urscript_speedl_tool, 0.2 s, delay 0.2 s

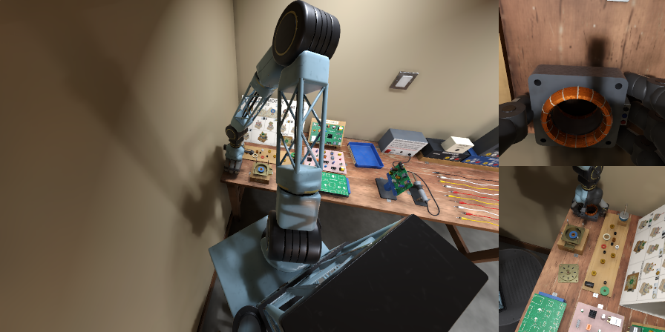R -92 802 622, -11 99 2, -20 0 -98, 86, tips 0 -56 176, 30 45 178, 0 54 178, -30 45 178. Base. Camera 836, 0 80 60, 100 0 0

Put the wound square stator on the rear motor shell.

speedl(in_tool([-0.011, 0.002, -0.211, 0.00, 0.00, 0.00]), a=5)
rq_move(136)
set_thumb([0.000, 0.000, 0.000])
set_index([0.000, 0.000, 0.000])
set_middle([0.000, 0.000, 0.000])
set_ring([0.000, 0.000, 0.000])
set_base([0.000, 0.000, 0.00])
